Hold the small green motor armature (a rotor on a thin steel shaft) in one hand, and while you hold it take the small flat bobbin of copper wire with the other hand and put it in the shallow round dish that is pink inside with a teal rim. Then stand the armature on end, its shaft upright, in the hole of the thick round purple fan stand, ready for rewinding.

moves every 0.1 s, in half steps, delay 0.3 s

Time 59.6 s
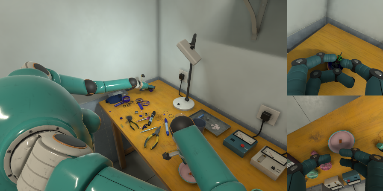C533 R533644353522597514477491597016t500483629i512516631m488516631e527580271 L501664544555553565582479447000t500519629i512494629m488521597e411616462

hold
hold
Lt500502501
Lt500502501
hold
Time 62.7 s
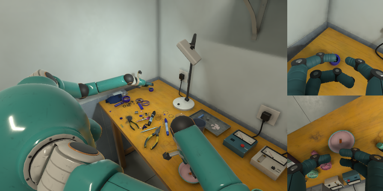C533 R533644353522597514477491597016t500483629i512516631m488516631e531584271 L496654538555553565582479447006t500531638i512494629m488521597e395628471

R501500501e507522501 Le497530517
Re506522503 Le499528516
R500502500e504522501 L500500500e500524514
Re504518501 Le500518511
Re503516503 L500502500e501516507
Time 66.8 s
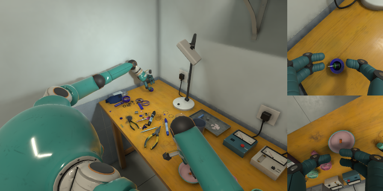C533 R533644353522597514477491597016t500483629i512516631m488516631e534595272 L505660542562578505480522405042t500530629i512471631m488471630e419618483

L501518504480492500500
L503520500484494499500
L501522499494498500500
L499518501
L500514500
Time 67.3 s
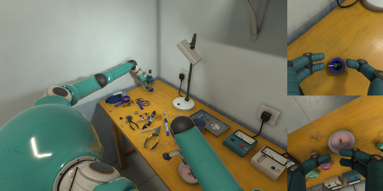C533 R533644353522597514477491597016t500483629i512516631m488516631e534595272 L505663542562579500484513402042t500530629i512471631m488471630e426615480

L500508500
L500504500
hold
hold
L500500497
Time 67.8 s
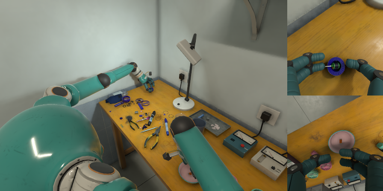C533 R533644353522597514477491597016t500483629i512516631m488516631e534595272 L505667542562579500484512402042t500530629i512471631m488471630e428615480

L500502494497500500500
L499502496
L501500496500500500500
L500500497506500500500
L500498497508500500500
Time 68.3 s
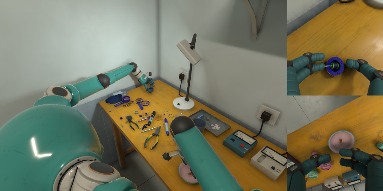C533 R533644353522597514477491597016t500483629i512516631m488516631e534595272 L505667541562579499484511402042t500530629i512471631m488471630e428616480

L499498499508500500500
L499496499511498500500
L499498496511500500500
L499498496508500500500
L500498497506500500500
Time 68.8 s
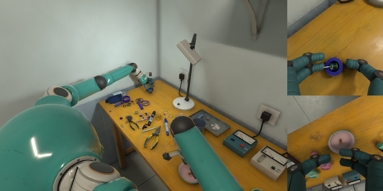C533 R533644353522597514477491597016t500483629i512516631m488516631e534595272 L505666541561579505485519403042t500530629i512471631m488471630e419621482

hold
hold
hold
L500498500503502500500t500498500i500501500m500501500
L499498501507504499500t500497500i500502500m500502500
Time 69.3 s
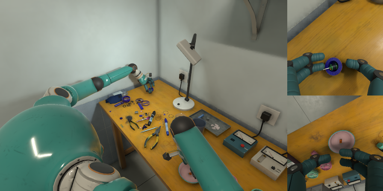C533 R533644353522597514477491597016t500483629i512516631m488516631e534595272 L505665541561578509484523404042t500530629i512471631m488471630e416622482

L497498500507504499500t500498500i500501500m500501500
L497500497t500498500i500502500m500501500
L497498497503500500500t500501500i500501500
L497500497t500499500i500502500m500502500
hold
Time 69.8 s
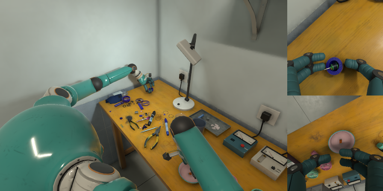C533 R533644353522597514477491597016t500483629i512516631m488516631e534595272 L504665540562578511482527405038t500528629i512473631m488472630e414623483

Lt500499500i500501500m500501500
Li500499500
Li500499500
hold
hold
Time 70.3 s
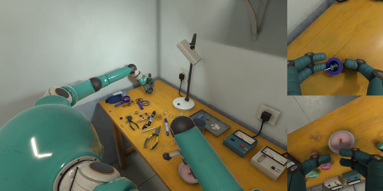C533 R533644353522597514477491597016t500483629i512516631m488516631e534595272 L504665540562578512483528406036t500527629i512474631m488474630e412623483

L503498503494494500500t500503500i500498500m500498500
L503498506489484500500
L504502507489476500500t500502500
L503504508489472500500e503492500
L501504507490470499500
L500504506490468499500
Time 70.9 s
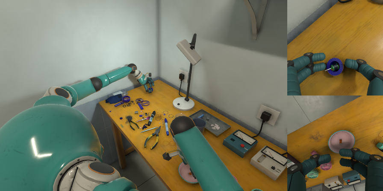C533 R533644353522597514477491597016t500483629i512516631m488516631e534595272 L504665541561578512490523403040t500529629i512472631m488472630e414623483

L500508503490468499500
L501504501494470497500
L500502500499482499500
hold
hold
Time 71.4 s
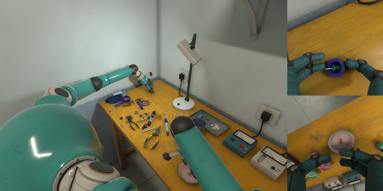C533 R533644353522597514477491597016t500483629i512516631m488516631e534595272 L505666543558579521518513403041t500530629i512472631m488472630e412623483

hold
L496500499501500501500t500497500i500501500m500501500
L494500497504500504500t500496500i500502500m500502500
L497500497511502506500t500498500i500501500m500501500
L501498496514502506500t500498500i500501500m500501500
L501496496514502506500t500501500
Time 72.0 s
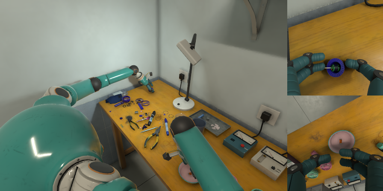C533 R533644353522597514477491597016t500483629i512516631m488516631e534595272 L504666543556579525523514404039t500528629i512472631m488472630e411623483

L501496496511504506500
L501496496510506504500
L500496494509508503500
L500498494507512501500
L501500493504512501500
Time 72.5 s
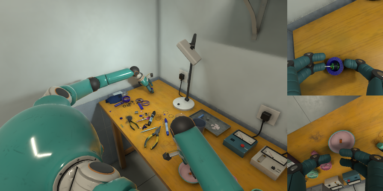C533 R533644353522597514477491597016t500483629i512516631m488516631e534595272 L504665542553578532520526405037t500527629i512473631m488473630e409622484

L501500496501508501500
hold
L500498500
hold
L500500500503502500500t500496500i500504500m500504500
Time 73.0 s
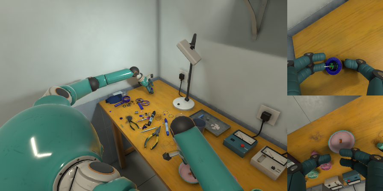C533 R533644353522597514477491597016t500483629i512516631m488516631e534595272 L504665540554578532512531405037t500527629i512473631m488473630e408622484

L500500500510506501500t500495500i500505500m500505500
L499500499516510504500i500505500
L497498500514510506500t500497500i500504500m500504500
Lt500502500i500501500m500501500
L499498501504502501500t500500499i500502499m500502499
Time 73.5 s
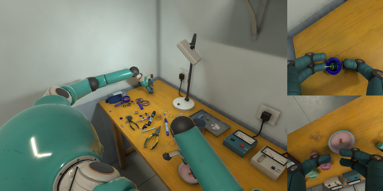C533 R533644353522597514477491597016t500483629i512516631m488516631e534595272 L504665540555577534508535407030t500524629i512476631m488477630e407623484

L500498500504502501500t500502500i500501500m500501500
Lt500498499i500502499m500502499
Lt500498501i500500501m500500501
Lt500498500i500501500m500501500
Li500500501m500499501
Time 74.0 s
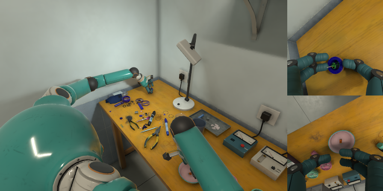C533 R533644353522597514477491597016t500483629i512516631m488516631e534595272 L504664540554576537504541409027t500524629i512479630m488480630e406622484

hold
L500500500499498499500t500504500i500495500m500495500
L501500501494490497500t500508501i500492500m500492500
L503500503491482494500
L503498506490476493500i500495500
